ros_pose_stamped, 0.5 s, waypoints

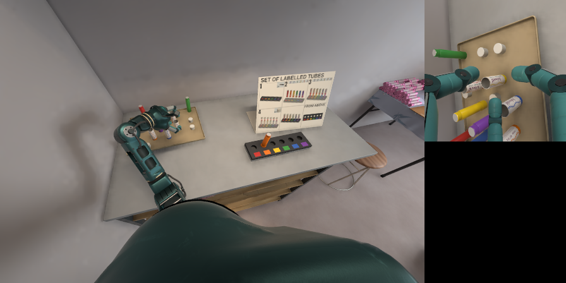R 607 -5 157, 44 -49 -75, -51 55 -66, 46, tips 0 -31 152, 28 16 152, -27 16 153. Base. Head -18 53. Camera 100 -23 641, 56 -19 -80, -32 -95 0
pose: {position: {x: 0.6074, y: -0.0047, z: 0.1566}, orientation: {x: -0.339, y: 0.871, z: -0.332, w: 0.124}}
gripper: {position: 0.0465}
thumb: {thumb_x: 0.0000, thumb_y: -0.0313, thumb_z: 0.1525}
index: {index_x: 0.0276, index_y: 0.0159, index_z: 0.1524}
middle: {middle_x: -0.0273, middle_y: 0.0157, middle_z: 0.1526}
base: {forward: 0.0000, left: 0.0000, turn_left: 0.000}
head: {pan: -0.321, tilt: 0.934}

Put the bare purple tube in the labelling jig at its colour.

pose: {position: {x: 0.7166, y: 0.0924, z: 0.1464}, orientation: {x: -0.416, y: 0.826, z: -0.340, w: 0.172}}
thumb: {thumb_x: 0.0000, thumb_y: -0.0316, thumb_z: 0.1525}
index: {index_x: 0.0273, index_y: 0.0153, index_z: 0.1523}
middle: {middle_x: -0.0275, middle_y: 0.0154, middle_z: 0.1524}
